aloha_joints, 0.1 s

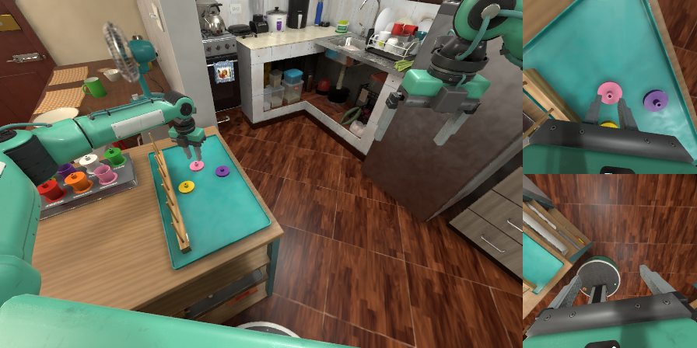R joints 114 51 -92 108 -70 101 -121, 522 -248 325, 0 0 -100, 0 -100 0, 110. L joints 83 46 -89 78 86 -85 26, 684 339 59, -1 0 -100, -13 -99 0, 30. Torso joints 567. Base. Camera 135 10 578, 68 9 -72, 13 -99 0
[1.440, 0.796, -1.561, 1.370, 1.496, -1.475, 0.448, 0.28, 1.996, 0.889, -1.605, 1.888, -1.222, 1.765, -2.112, 1.00, 0.567, 0.000, 0.000, 0.000]

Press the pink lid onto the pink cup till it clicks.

[1.440, 0.797, -1.561, 1.369, 1.496, -1.475, 0.447, 0.28, 1.996, 0.889, -1.605, 1.888, -1.222, 1.765, -2.112, 1.00, 0.567, 0.000, 0.000, 0.000]
